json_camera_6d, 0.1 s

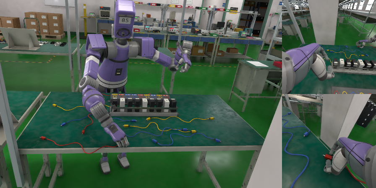R -93 264 1102, 22 77 60, 63 36 -69, 11, tips 17 29 107, 18 65 108, 6 43 74, -10 40 66. L 261 -153 1448, -55 82 14, -43 -42 80, 11, tips 18 -28 107, 18 -66 108, 6 -43 74, -10 -40 66. Base. Camera 692, 7 -91 -40
{"right": {"position": [-0.093, 0.264, 1.102], "rotation": [0.748, -0.528, 0.402, 0.626, 0.359, -0.692], "gripper": 0.011, "thumb": [0.017, 0.029, 0.107], "index": [0.018, 0.065, 0.108], "middle": [0.006, 0.043, 0.074], "ring": [-0.010, 0.040, 0.066]}, "left": {"position": [0.261, -0.153, 1.448], "rotation": [-0.715, -0.380, -0.587, -0.432, -0.420, 0.798], "gripper": 0.011, "thumb": [0.018, -0.028, 0.107], "index": [0.018, -0.066, 0.108], "middle": [0.006, -0.043, 0.074], "ring": [-0.010, -0.040, 0.066]}, "base": [0.000, 0.000, 0.000]}

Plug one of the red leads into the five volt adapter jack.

{"right": {"position": [-0.093, 0.269, 1.105], "rotation": [0.742, -0.532, 0.407, 0.633, 0.358, -0.687], "gripper": 0.010, "thumb": [0.017, 0.028, 0.107], "index": [0.017, 0.065, 0.108], "middle": [0.006, 0.043, 0.074], "ring": [-0.010, 0.040, 0.066]}, "left": {"position": [0.261, -0.153, 1.448], "rotation": [-0.715, -0.380, -0.587, -0.432, -0.420, 0.798], "gripper": 0.011, "thumb": [0.018, -0.028, 0.107], "index": [0.018, -0.066, 0.108], "middle": [0.006, -0.043, 0.075], "ring": [-0.010, -0.040, 0.065]}, "base": [0.000, 0.000, 0.000]}
